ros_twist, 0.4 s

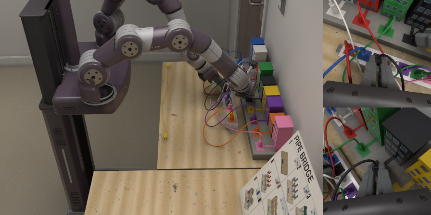R 629 -7 68, 32 58 -75, 87 -49 -1, 11. L 534 73 62, 63 11 -77, 18 -98 1, 11. Base. Camera 364 -1375 1049, -5 79 -61, 100 3 -5

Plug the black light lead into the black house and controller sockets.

right_twist: {linear: {x: 0.001, y: 0.000, z: -0.021}, angular: {x: 0.00, y: 0.00, z: 0.00}}
right_gripper: {position: 0.000}
left_twist: {linear: {x: 0.011, y: -0.005, z: -0.006}, angular: {x: 0.00, y: 0.00, z: 0.00}}
left_gripper: {position: 0.000}
cmd_vel: {linear: {x: 0.000, y: 0.000}, angular: {z: 0.000}}
